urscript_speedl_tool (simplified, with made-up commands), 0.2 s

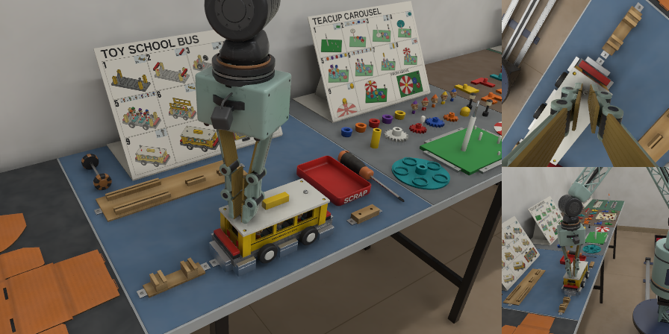R -6 472 615, 0 100 0, -86 0 51, 12. Base. Camera 579, 1 54 84, 100 -2 0

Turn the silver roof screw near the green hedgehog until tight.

speedl(in_tool([0.000, 0.000, 0.002, 0.00, 0.00, -0.05]), a=5)
rq_move(237)
set_base([0.000, 0.000, 0.00])
